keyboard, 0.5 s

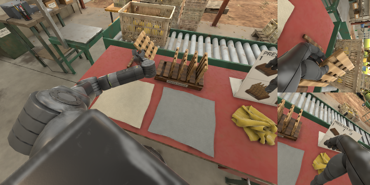R 394 235 223, 0 100 0, 60 0 80, 96, tips 15 -12 123, 21 106 124, 4 106 125, -13 107 122, -28 104 102. L 20 411 615, 29 -7 96, 71 -65 -26, 9, tips 17 -45 123, 22 -70 125, 4 -69 125, -12 -67 121, -28 -68 109. Base. Head 37 54. Camera 1419, -1 82 57, 100 1 0

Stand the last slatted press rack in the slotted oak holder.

L> d53 r4 s26 i7 q2 j17 x9 thumb -2 0 1
